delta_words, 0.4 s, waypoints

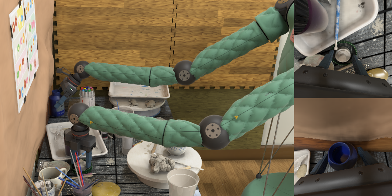R -416 847 1828, -63 74 -22, -33 0 94, 90. L -222 885 1354, 0 100 0, 91 0 -41, 58. Camera 1365, 2 41 91, 100 -4 0

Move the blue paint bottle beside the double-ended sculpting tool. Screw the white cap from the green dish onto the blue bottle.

R right 0 cw 1 close 40 L right 0 tipaway 0 close 40
